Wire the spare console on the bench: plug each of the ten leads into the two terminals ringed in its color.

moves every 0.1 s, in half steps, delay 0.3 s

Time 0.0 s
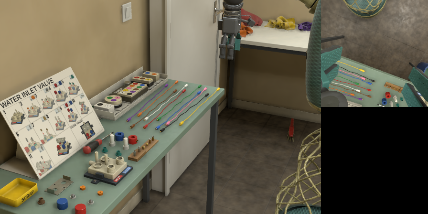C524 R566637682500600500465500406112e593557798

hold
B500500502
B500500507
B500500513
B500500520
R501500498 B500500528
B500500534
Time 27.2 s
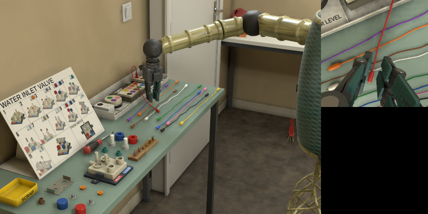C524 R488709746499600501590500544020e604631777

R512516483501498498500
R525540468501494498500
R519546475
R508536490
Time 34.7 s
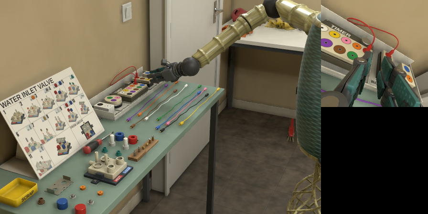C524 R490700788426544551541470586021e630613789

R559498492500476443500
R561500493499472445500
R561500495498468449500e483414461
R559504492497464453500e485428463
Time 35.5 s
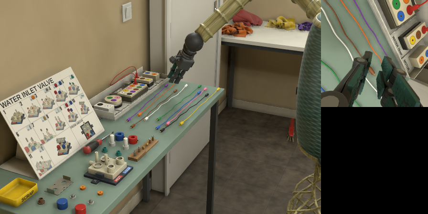C524 R515700786464588530476460588021e627572778

R559516494489450469500
R561516493489448469500
R560516490489448469500
R553522492488456473500
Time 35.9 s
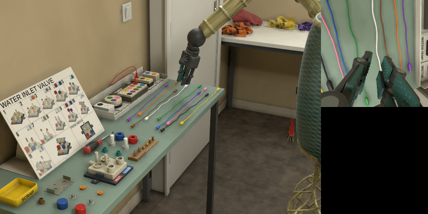C524 R527703784479597514439475576021e633572780

R544530495489466477500
R530526497492478485500
hold
hold
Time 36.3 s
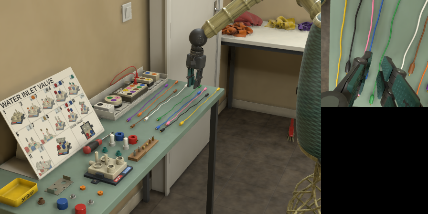C524 R539707783496600502414495551021e639579784

hold
R504520520
R508540539
R507546530
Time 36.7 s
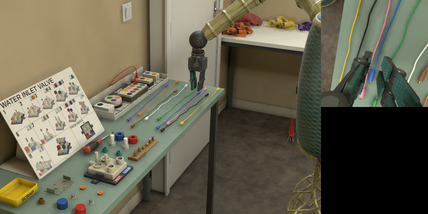C524 R542710783501600500411501545021e639582785

R503536509
R501518498
hold
hold
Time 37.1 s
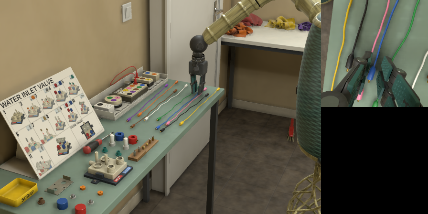C524 R543717788501600499411501545021e639586787

R500502500
R500502500500500500479
hold
hold
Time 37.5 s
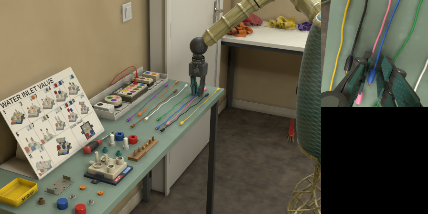C524 R543719788501600500411501545021e638587787

hold
R498494499
R495466503503504503500
R488436504506512508500
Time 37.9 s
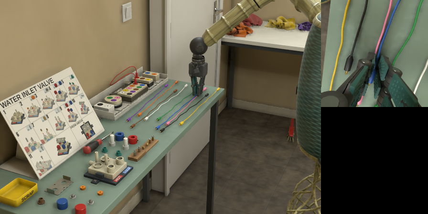C524 R543719788501600500411501545010e638587787

R476434515511526516500
R464452526517538525500
R456468532520544530500e490452480
R454474531520546530500e477452475
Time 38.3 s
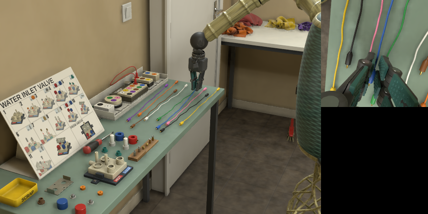C524 R542712789498600502413497549010e641584786

R456474530520544530500
R458474530521544532500
R458476532518544533500
R455480534515542537500e481500494
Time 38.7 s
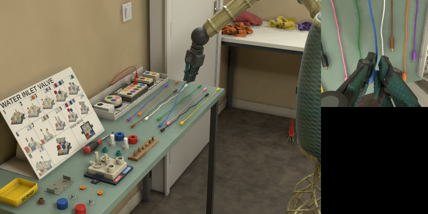C524 R532704796480596520438471573010e639574783

R452482537514542540500e496528511
R451484539513540544500
R450486538510536547500
R450490536506532551500
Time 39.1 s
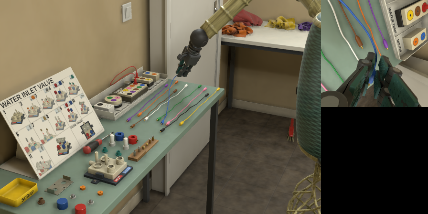C524 R523699803466585540473451583010e633570779

R450492536505528554500
R451494539503526556500
R451498539503524556500
R450500536502520558500
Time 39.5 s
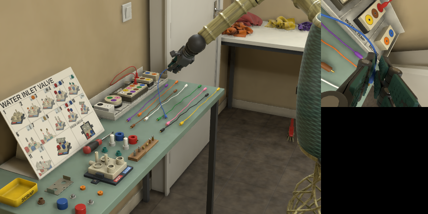C524 R513696810454571553509444582010e635581784

R450500536501518559500
R452500537501516559500
R455502536501516559500
R453502535500514559500
